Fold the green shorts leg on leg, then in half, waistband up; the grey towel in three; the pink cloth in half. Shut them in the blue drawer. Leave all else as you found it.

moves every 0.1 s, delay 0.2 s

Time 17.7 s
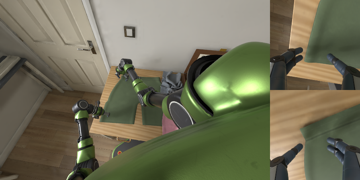C560 R468709401507600499594493465065t500458645i512540646m488540646e517642317 L433709307504600500600496503065t500541645i512460646m488460646e441656224 E468560

R500499499
L500500499
hold
R500500499 L500501499
R500501499 L500501499
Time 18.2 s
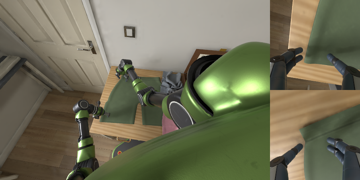C560 R468710402507600499594493466065t500458645i512540646m488540646e517641318 L433710307503600499600497503065t500541645i512460646m488460646e441656225 E468560

R500502499 L501502499
R500503499 L501503499
R501503499 L501503499
R501503499 L500503499
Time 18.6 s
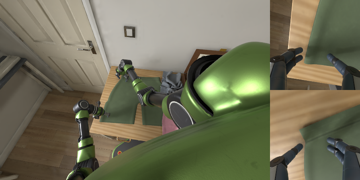C560 R468711402507600499594493466065t500458645i512540646m488540646e517641318 L433711307503600500600497503065t500541645i512460646m488460646e441656225 E468560

R501503499 L500503499
R500503499 L500503499
R500503499 L500503499
R501503499 L500503499
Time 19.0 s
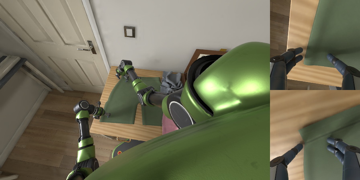C560 R468713402507600499594493466065t500459645i512540646m488540646e517641318 L433712307503600499600497503065t500541645i512460646m488460646e441656225 E468560

L500503500
L500503500
Rt500499501 L501504500
L501503500
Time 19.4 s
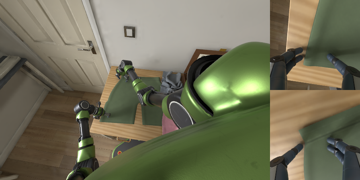C560 R468713402506600500594494466064t500459645i512540646m488540646e516641319 L433713308503600500600497503065t500541645i512460646m488460646e441656225 E468560

hold
Li500500501
Lm500500501
hold
Rt500498500
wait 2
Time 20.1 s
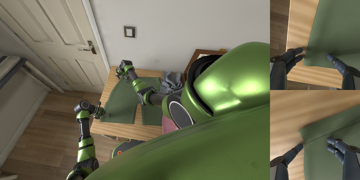C560 R468713402506600500594494466064t500459645i512540646m488540646e516641319 L433713308502600500600498503065t500541645i512459646m488459647e440656225 E468560

R501503499499501501500 L500502499500501501500
R501503499499501503500 L500502499501501503500
hold
R501502499500500502500t500498501 Lt500500501
hold
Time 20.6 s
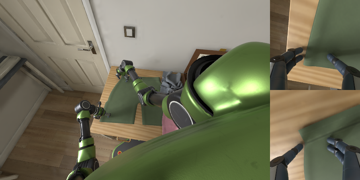C560 R468713402503600499594497465064t500459645i512540646m488540646e517641319 L433713308500600500600500503065t500542645i512460647m488460647e441656225 E468560

hold
R500503498
hold
Rt500498500
hold
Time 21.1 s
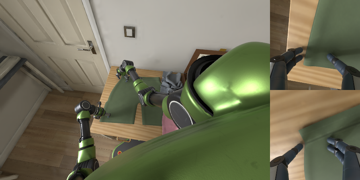C560 R468713402502600499594498465065t500459646i512541646m488540646e517641319 L433713308500600501600500502065t500541646i512459647m488459647e441656225 E468560

hold
Rt500504499i500495500m500495500 Lt500495500i500505500m500505500
hold
Rt500505500 Li500505500
Rt500505500i500495500m500495500 Lt500495500i500505500m500505500
Rt500505500i500495500m500495500 Lt500495500i500505500m500505500
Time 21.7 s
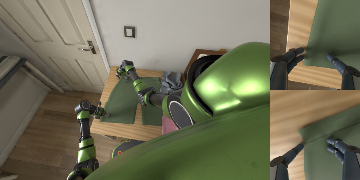C560 R468713402502600499594498465061t500461645i512539646m488539646e517641319 L433713308500600501600500502060t500540646i512463647m488463647e441656225 E468560

Rt500505500i500495500m500495500 Li500506500m500506500
Rt500505500i500495500m500495500 Lt500495500i500506500m500506500
Rt500505500m500495500 Lt500495500i500506500m500506500
Rt500505500i500495500m500495500 Lt500495500i500506500m500506500
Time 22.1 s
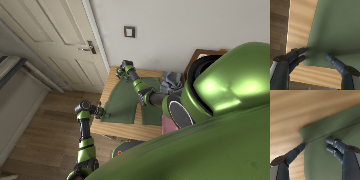C560 R468713402502600499594497465055t500465645i512537646m488537647e517641319 L433713308500600501600500502053t500538646i512469647m488468647e441656225 E468560

Rt500505500i500495500m500501500 Lt500495500i500506500m500506500
Rt500505500m500501500 Lt500495500i500506500m500506500
R501502499t500505500i500495500 Lt500495500i500506500m500506500
Rt500505500i500500501 Lt500500499i500506500m500506500
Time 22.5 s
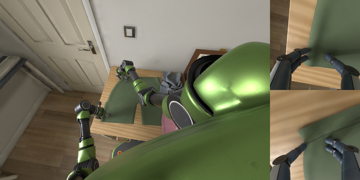C560 R468713402502600499594497465049t500470645i512535646m488536647e517641319 L433713308500600501600500502044t500536646i512475647m488475647e441656225 E468560

Rt500505500 Li500506500m500507500
R501503498t500505500 Li500506499m500507499
R501503498500500500500t500505500 L500502499i500506499m500507499
Rt500505500i500499500 Lt500500501i500506500m500506500
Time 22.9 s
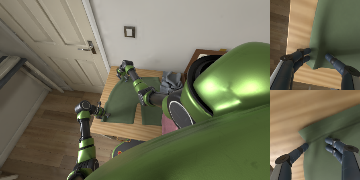C560 R468713402503600499594497465044t500474645i512535647m488536647e517641319 L433713308500600501600500502039t500537645i512481647m488480647e441656225 E468560

Rt500505500 Li500505500m500505500
Rt500505500 L500502499i500505500m500505500
Rt500505500 L500503499i500506500m500506500
Rt500505500 Li500506500m500506500
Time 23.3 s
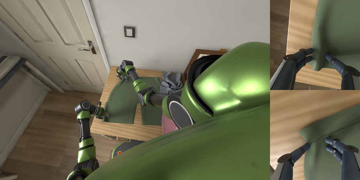C560 R468713402503600499594497465039t500480645i512535647m488536647e517641318 L433713308500600501600500502032t500537645i512488647m488487647e441656225 E468560

Rt500505500 L500502499i500506500m500506500
Rt500505500 Li500506499m500506499
Rt500505500 Li500506499m500506499
Rt500505500 Lt500499500i500501499m500501499
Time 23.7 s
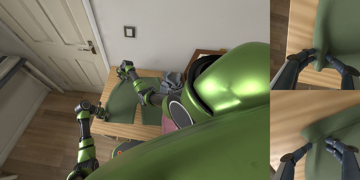C560 R468713402503600499594497465034t500485646i512535647m488536647e517641319 L433713308500600501600500502026t500537645i512494647m488494647e441656225 E468560

Rt500505500 Lt500489498i500507497m500507497
Rt500506500 Lt500479495i500513493m500513493
Rt500506500 Lt500472492i500518490m500517490
Rt500506500 L500502499t500477493i500515492m500515492
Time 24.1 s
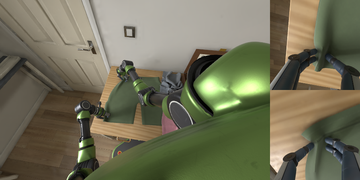C560 R468713402503600499594497465029t500490646i512535647m488536647e517641318 L433713308500600501600500502018t500534645i512499645m488499645e441656225 E468560

Rt500506500 Lt500483495i500512495m500512495
Rt500505498i500496500m500496500 L500502498
Rt500513493i500487498m500488498 Lt500485495
Rt500520487i500479496m500480496 L500503498t500483494
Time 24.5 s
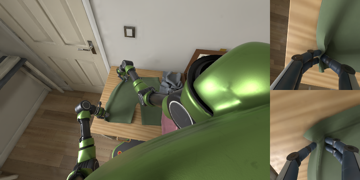C560 R468713402503600499594497465022t500496646i512535647m488536647e517641318 L433713308500600501600500503000t500521642i512508642m488508642e441656225 E468560

Rt500520486i500478495m500479495 Lm500510494
Rt500514491i500483496m500484496
Ri500484496m500485496
R500502499 L500502498
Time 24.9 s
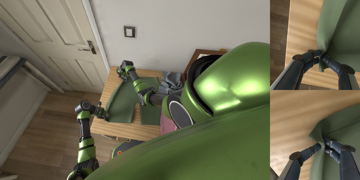C560 R468713402503600499594497465001t500508639i512526645m488525645e517641318 L433713308500600501600500503000t500521642i512508642m488508642e441656224 E468560

R500503499t500513492
hold
L500503499i500510494
hold
R500502499i500483496
hold
R500503499
L500502498
hold
hold
R500502499
L500503499
hold
R500503499
hold
L500502498
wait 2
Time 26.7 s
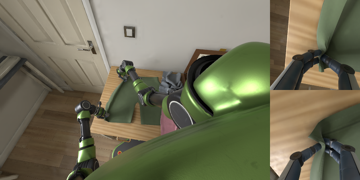C560 R468713402503600499594497465000t500508640i512526645m488525645e517641319 L433713308500600501600500503000t500521642i512508642m488508642e441656225 E468560

R500502499 L500503499
hold
hold
hold
R500503499 L500502498
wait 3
R499499499 L498498499501500502500
R496494499 L495493499502500503500
R492487500 L491485499504500505500
R489480501500500502500i500483495m500484496 L488479499506499506500
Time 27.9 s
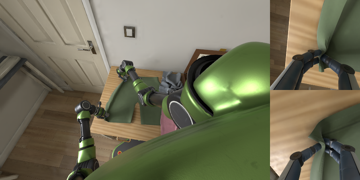C560 R468713402503600499594497465000t500508640i512526646m488525645e517641319 L433713308499600501600501503000t500521643i512508642m488508642e441656224 E468560

R487476501501499502500 L486475500507499507500
R485475500501499502500 L486475500507499507500
R484476501501499502500i500483495 L484475501507499508500
R483478502 L483476501507499507500
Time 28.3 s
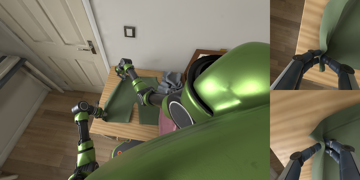C560 R464707402501600499594498465000t500508640i512525646m488525646e517641318 L429706308492599508600507504000t500520643i512508642m488508642e442656221 E468560

R482479502500500502500 L481477501506499507500
R480479502501500503500 L481478501506499507500
R479480501501499503500 L480479501506499507500
R479480501502499503500 L480479501506499507500
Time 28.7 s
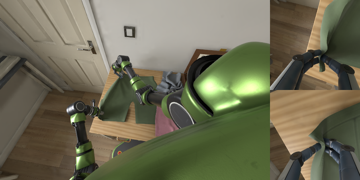C560 R458700403499600500594500466000t500508640i512525646m488525646e514640319 L423698309484598515599515506000t500520643i512508642m488508642e442656219 E468560

R479481502502499503500 L479480501505499507500
R478482502502499503500 L478481501505499507500
R477483502502499503500 L477482501505499507500
R477484502502499504500 L477482502505498507500
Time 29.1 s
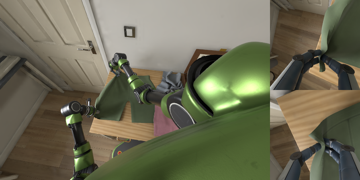C560 R451694404496600502594504467000t500508640i512525646m488525646e512638321 L416691310476595522597522508000t500520643i512508642m488508642e442656218 E468560

R476484502502499504500 L476483502505498507500
R476485501502499504500 L476483502505498506500
R475486502502499504500 L475485501504499506500
R475487502503499504500 L475486501504499506500
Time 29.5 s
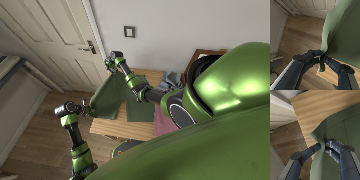C560 R443688405492600504594509468000t500508640i512525646m488525646e509636322 L408685311469591527595529511000t500520643i512508642m488508642e442656219 E468560

R478489501502499504500 L479488501503499505500
R483492501502499503500 L484491501502498504500
R491495500 L490494500501499503500
R496497500 L496497500
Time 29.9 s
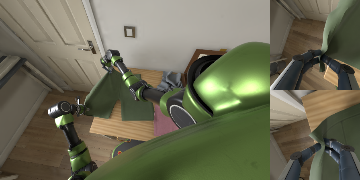C560 R435685406487599506594514469000t500508640i512525646m488525646e505633323 L400681312463588530593534514000t500520643i512508642m488508642e441656220 E468560

hold
hold
hold
hold
hold
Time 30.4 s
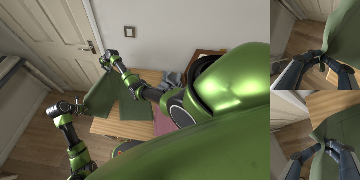C560 R433684406486599507594515470000t500508640i512525646m488525646e504632324 L398680312461587530592536515000t500520643i512508642m488508642e441656221 E468560

hold
R498499498 L495499499
R496499497 L489499499
R491500496 L481499500
R488500496 L475499500501499501500
R485500495 L471498500
R484499495501500501500 L469497499502499501500
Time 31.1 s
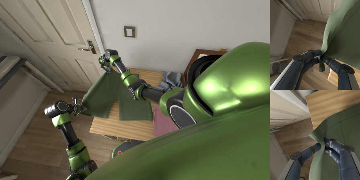C560 R432684406486599507594515470000t500508640i512525646m488525646e503632324 L395680312461587530592536515000t500520643i512508642m488508642e439656222 E468560

R484499495 L469495499502499502500
R485500494501500502500 L471493498503499502500
R489499495501499503500 L479487498504499503500
R493498496501499504500 L489482497506500503500
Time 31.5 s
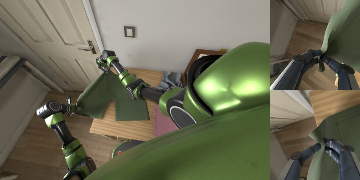C560 R426684404486599507594516470000t500508640i512525646m488525646e501631324 L385679312460586531592537516000t500520643i512508642m488508642e437655225 E468560

R499497497501499505500 L502477497508500503500
R502497498501498505500 L512475496508501502500
R506497499501498505500 L518475496507501502500
R506496499501498505500 L520477496506501502500
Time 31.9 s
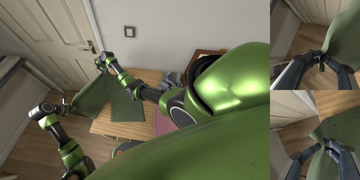C560 R423684403482598508594520471000t500508640i512525646m488525646e501631323 L379674312457583536590538519000t500520643i512508642m488508642e436655225 E468560

R506497498501498504500 L519482496505501501500
R505498498i500483495 L515486496504501500500
L510491498503500500500
hold
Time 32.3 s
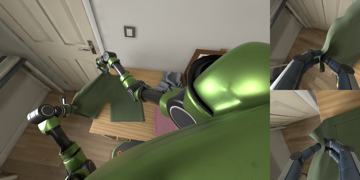C560 R424683403477597509593525473000t500508640i512525646m488524646e503633322 L384667311456579542590539521000t500520643i512508642m488508642e439656221 E468560

hold
hold
hold
hold
hold
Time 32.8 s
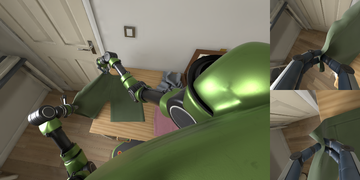C560 R425683403476597509593526474000t500508640i512525646m488524646e504634322 L388665311456578545590538522000t500520643i512508642m488508642e440656220 E468560

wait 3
B497495500
B490485500
R503498499 B482472500
B476461500
B471454499
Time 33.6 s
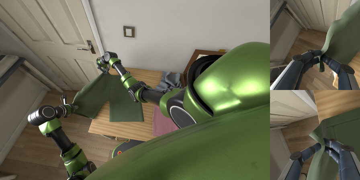C560 R426684403476597509593525474000t500508640i512525646m488524646e505634322 L389665311457578545590537522000t500520643i512508642m488508642e441656220 E468560

B470452499
B473456500
B478465500
B485477500
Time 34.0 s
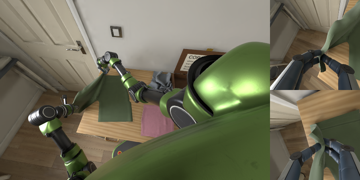C560 R424683403475596509593526474000t500508640i512525646m488524646e500634322 L387664311456578545590538522000t500520643i512508642m488508642e436656220 E468560

hold
hold
hold
hold
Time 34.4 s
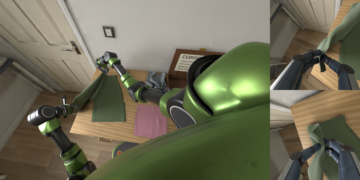C560 R423683403475596509593526474000t500508640i512525646m488524646e501634322 L386664311456578545590538522000t500520643i512508642m488508642e437656220 E468560

hold
L505497498
hold
hold
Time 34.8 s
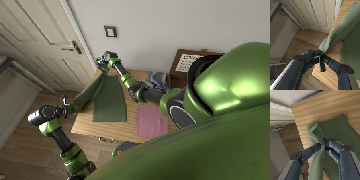C560 R425683403476597509593526474000t500508640i512525646m488524646e504634322 L388665311456578545590538522000t500520643i512508642m488508642e440656220 E468560

hold
hold
hold
hold
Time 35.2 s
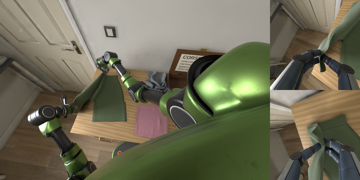C560 R425683403476597509593526474000t500508640i512525646m488524646e504634322 L387665311456578545590538522000t500520643i512508642m488508642e440656220 E468560

hold
hold
hold
hold
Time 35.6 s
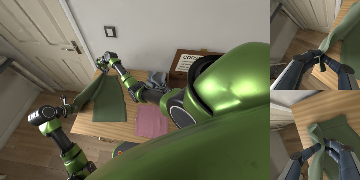C560 R425683403476597509593526474000t500508640i512525646m488524646e504634322 L387664311456578545590538522000t500520643i512508642m488508642e440656220 E468560

hold
hold
R502499499 L507499498
R503499499501500501500 L514499497
R504500499502500502500 L524499496501500501500
